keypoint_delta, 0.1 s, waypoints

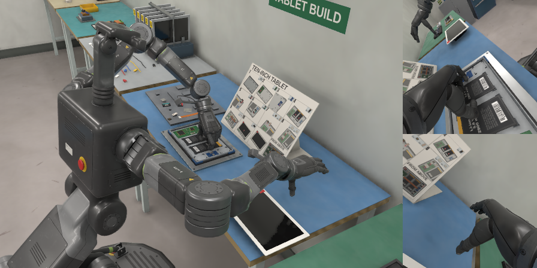R 332 773 922, 37 91 20, 72 -42 55, 96, tips 15 -12 123, 21 106 124, 4 106 125, -13 107 122, -28 104 102. L 22 855 1228, -7 100 -4, -46 0 89, 34, tips 16 -13 110, 15 -80 111, 6 -43 74, -10 -40 66, -21 -39 60. Base. Camera 878, 0 55 84, 100 -1 0

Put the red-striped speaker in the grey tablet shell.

R500500500t500500500 L500499500501499496497499504t500498499i500503499m500500500r500500500l500500500
